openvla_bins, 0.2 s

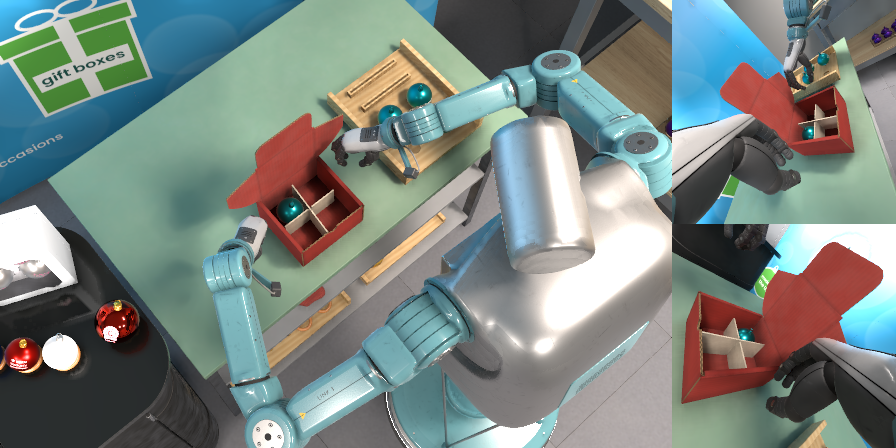R 38 -137 1794, -13 34 93, -98 -21 -6, 24, tips 15 27 124, 24 66 125, 6 66 125. L -159 47 1638, -6 31 95, -21 93 -31, 18, tips 15 -31 125, 21 -63 125, 4 -64 125. Base. Camera 1736, 0 -37 -93

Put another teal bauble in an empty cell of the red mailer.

150 100 140 125 143 146 63 128 128 128 128 128 128 128 128 128 128 128 128 128 128 128 48 128 128 128 128 128 128 128 128 128 128 128 128
